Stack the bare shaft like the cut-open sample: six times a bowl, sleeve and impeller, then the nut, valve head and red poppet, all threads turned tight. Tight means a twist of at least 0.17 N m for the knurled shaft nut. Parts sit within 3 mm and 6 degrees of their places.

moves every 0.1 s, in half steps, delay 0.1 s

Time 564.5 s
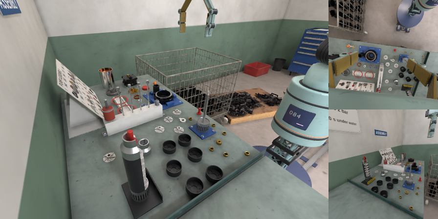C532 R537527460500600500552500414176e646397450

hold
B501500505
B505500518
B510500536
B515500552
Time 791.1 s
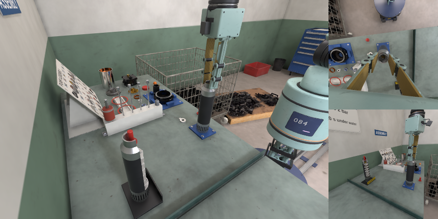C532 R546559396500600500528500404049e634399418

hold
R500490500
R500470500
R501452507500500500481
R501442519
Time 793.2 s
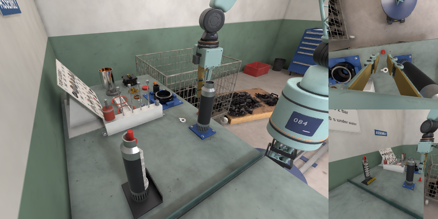C532 R549594430501600499528499404030e611411433

R500532500
hold
R500502500
hold
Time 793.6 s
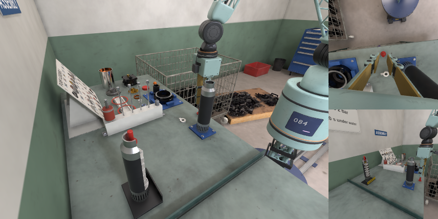C532 R549604430500600500528500404030e605416432

hold
R500514500
R500528500
R500534500
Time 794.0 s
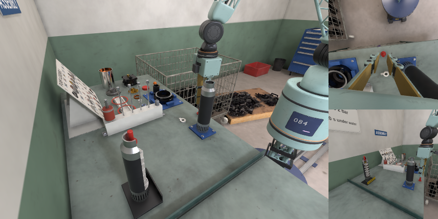C532 R549605430500600500528500404030e604416432

R500528500
R502520501
R500512500
R501504498
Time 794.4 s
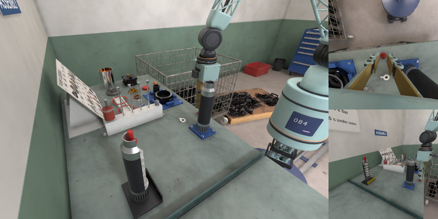C532 R549611430500600500528500404030e600420432

hold
R500500500
R500500500500500500477
R500500500
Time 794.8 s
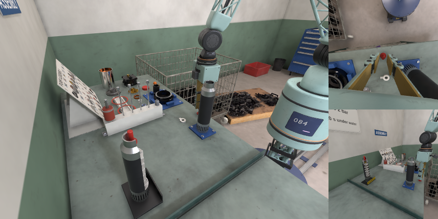C532 R549612430500600500528500404030e599420432

hold
hold
hold
hold
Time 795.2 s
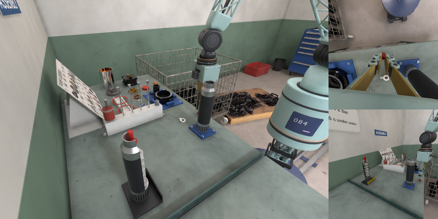C532 R549612430500600500528500404011e599420432

R500496500500500500495
R500478500
R500454500
R501426498
R499410497
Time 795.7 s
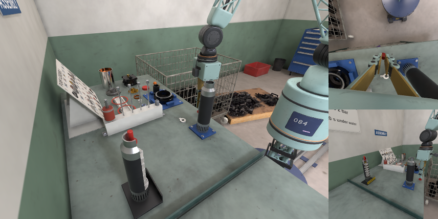C532 R549609430500600500528500404011e603417432

R499398493
R498396490
R498396486
R499396481
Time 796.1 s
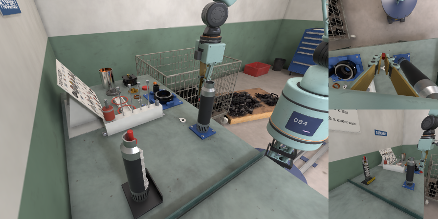C532 R549586429499600500528500404011e619406432

R498398474
R497400467
R495404457
R496408448
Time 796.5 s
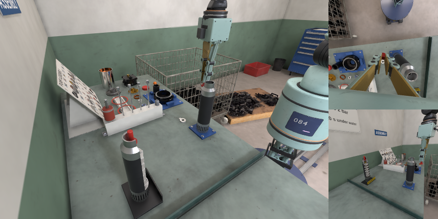C532 R549567425499600500528500404011e634398430

R493420435
R493432424
R493454415
R492476417
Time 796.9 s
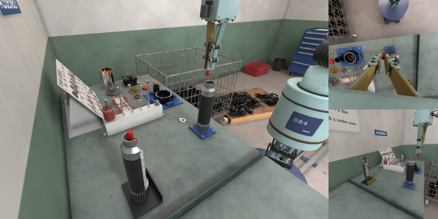C532 R548546410499600501528501404011e643394426

R493502435
R495516457
R499516481
R498506495
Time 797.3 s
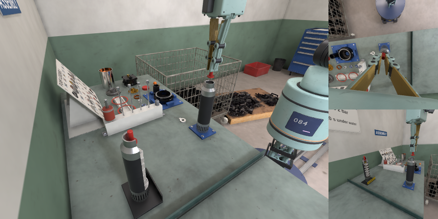C532 R546545397500600501528501404011e642395420

R500500500
hold
R500504500
R500516500
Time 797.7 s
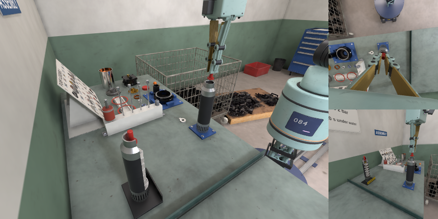C532 R546545396500600500528500404011e642395420

R500532500
R500536500
R500532500
R501524498
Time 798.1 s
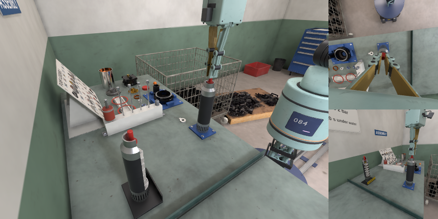C532 R546551396500600500528500404011e639397419

R500518500
R500508500
hold
hold
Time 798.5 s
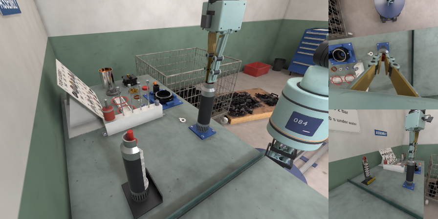C532 R546555396500600500528500404011e637397419

R500500500500500500510
hold
hold
hold
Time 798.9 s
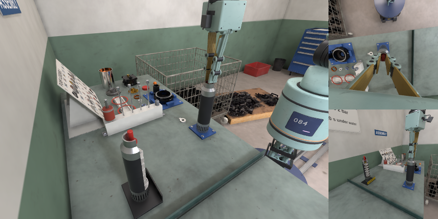C532 R546555396500600500528500404019e637397419

R500492500
R500474500
R504452500500500500538
R508436502
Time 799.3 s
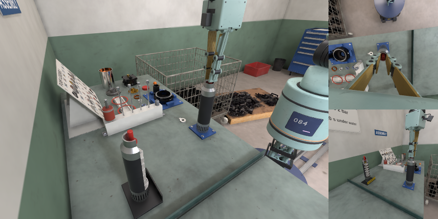C532 R546552396500600500528500404022e638397419

R520426506
R533424510
R545432512
R549444514
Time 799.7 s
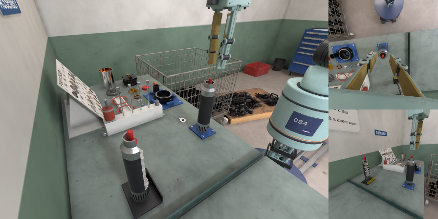C532 R550537397499600500528500404058e649392422

R545460512
R533474510
R520486506
R510496503
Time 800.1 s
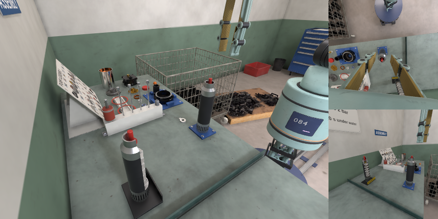C532 R560528400498600499528500404060e662388425

hold
hold
hold
hold
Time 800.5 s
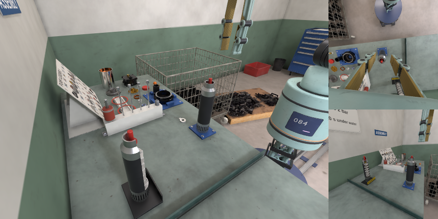C532 R561527400500600500528500404060e663388425

hold
hold
hold
hold
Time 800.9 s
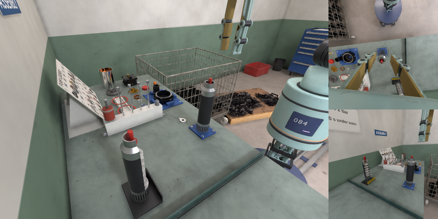C532 R561527400500600500528500404060e663388425

hold
hold
hold
hold
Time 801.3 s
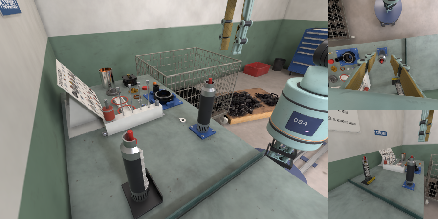C532 R561527400500600500528500404060e662388425

done
